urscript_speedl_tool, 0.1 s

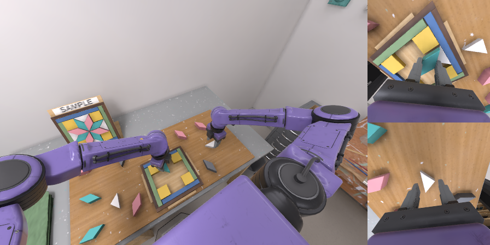R 161 655 403, 0 100 0, 51 0 -86, 48. L -101 646 266, 0 100 0, 28 0 96, 33. Base. Camera 720, 0 77 64, 100 0 0

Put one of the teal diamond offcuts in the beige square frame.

speedl(in_tool([0.001, -0.001, 0.041, 0.00, 0.00, 0.00]), a=5) # right
rq_move(125) # right
speedl(in_tool([0.009, -0.001, 0.012, 0.00, 0.00, 0.00]), a=5) # left
rq_move(255) # left
set_base([0.000, 0.000, 0.00])
